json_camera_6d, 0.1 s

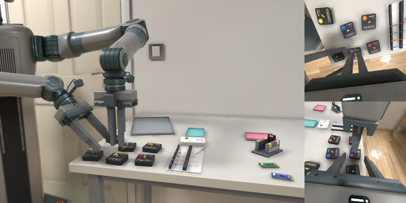R -158 134 797, 71 69 -14, -34 17 -92, 73. L -111 128 787, 2 99 17, 94 4 -34, 16. Camera 324, -2 -98 -17
{"right": {"position": [-0.158, 0.134, 0.797], "rotation": [0.615, -0.704, -0.354, -0.344, 0.165, -0.924], "gripper": 0.073}, "left": {"position": [-0.111, 0.128, 0.787], "rotation": [0.338, -0.166, 0.926, 0.941, 0.042, -0.336], "gripper": 0.016}}

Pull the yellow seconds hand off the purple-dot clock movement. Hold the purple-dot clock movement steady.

{"right": {"position": [-0.149, 0.153, 0.798], "rotation": [0.617, -0.702, -0.354, -0.352, 0.156, -0.923], "gripper": 0.073}, "left": {"position": [-0.111, 0.142, 0.789], "rotation": [0.344, -0.167, 0.924, 0.939, 0.044, -0.342], "gripper": 0.016}}
